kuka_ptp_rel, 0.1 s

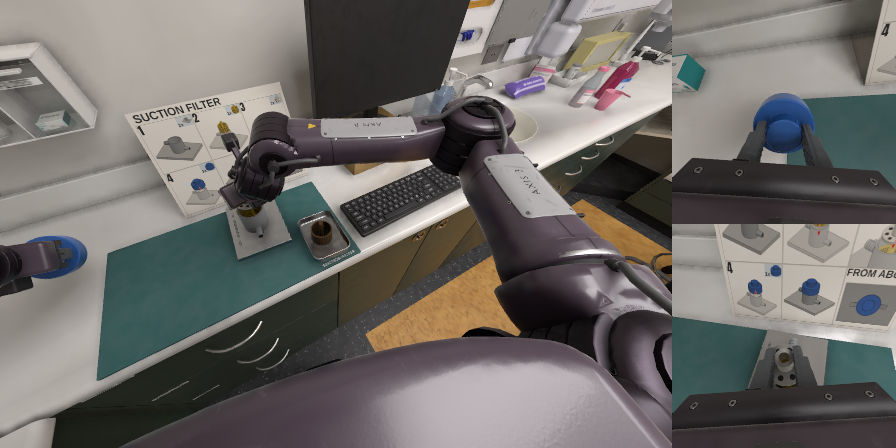R joints 94 17 -92 97 -57 -33 -46, 583 90 151, 66 33 -68, 45 -89 1, 22. L joints 121 94 -107 129 -79 -32 125, 472 439 184, 63 33 -71, 19 -94 -27, 43. Torso joints 710. Base. Camera 127 -19 548, 59 -17 -79, -28 -96 0

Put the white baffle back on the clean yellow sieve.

R: PTP_REL {A1 -0.44, A2 -0.07, A3 -0.44, A4 -0.32, A5 0.80, A6 -0.26, A7 -0.54}
R: GRIP(0.3)
L: PTP_REL {A1 -0.01, A2 -0.03, A3 -0.02, A4 -0.06, A5 0.04, A6 0.01, A7 -0.03}
L: GRIP(32.8)
